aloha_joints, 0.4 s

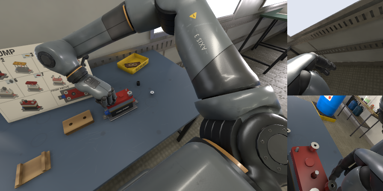R joints 117 41 -112 88 -45 102 16, 426 -58 937, 1 0 -100, -78 -62 -1, 7, tips 16 30 123, 25 62 125, 6 45 64, -14 42 56. L joints -35 59 64 135 61 -101 45, 313 566 1011, 0 1 -100, -70 -71 -1, 96, tips 17 13 122, 29 -106 123, 6 -107 125, -18 -107 121. Torso joints 531. Base. Camera 118 -41 1284, 57 -35 -74, -52 -85 0
[-0.616, 1.037, 1.125, 2.348, 1.057, -1.763, 0.778, 1.00, 0.017, 0.013, 0.122, 0.029, -0.106, 0.123, 0.006, -0.107, 0.125, -0.018, -0.107, 0.121, 2.045, 0.712, -1.958, 1.539, -0.783, 1.785, 0.273, 0.07, 0.016, 0.030, 0.123, 0.025, 0.062, 0.125, 0.006, 0.045, 0.064, -0.014, 0.042, 0.056, 0.531, 0.000, 0.000, 0.000]

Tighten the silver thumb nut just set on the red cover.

[-0.617, 1.034, 1.124, 2.349, 1.056, -1.762, 0.777, 1.00, 0.017, 0.013, 0.122, 0.029, -0.106, 0.123, 0.006, -0.107, 0.125, -0.018, -0.107, 0.121, 1.974, 0.905, -2.012, 1.589, -0.473, 1.507, 0.929, 0.00, 0.020, 0.046, 0.118, 0.024, 0.045, 0.119, 0.006, 0.045, 0.064, -0.013, 0.042, 0.056, 0.532, 0.000, 0.000, 0.000]
